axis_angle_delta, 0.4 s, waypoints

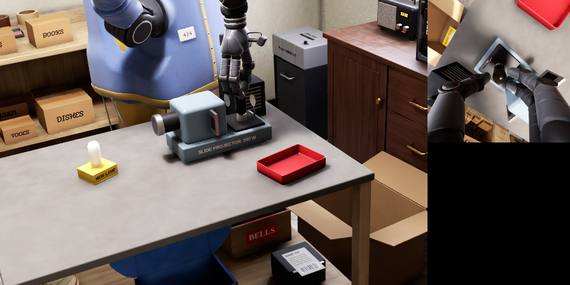R 629 -334 152, 1 0 -100, 23 -97 0, 32, tips 0 -28 177, 15 26 178, -15 26 178. Camera 1771 -1643 824, -63 65 -43, 74 66 -8

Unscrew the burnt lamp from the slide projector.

position: 0.0 -0.1 0.5; rotation: 0.01 0.01 -1.00 27.2; gripper: 3.2; thumb: 0.0 0.1 0.0; index: 0.0 0.0 0.0; middle: 0.0 0.0 0.0
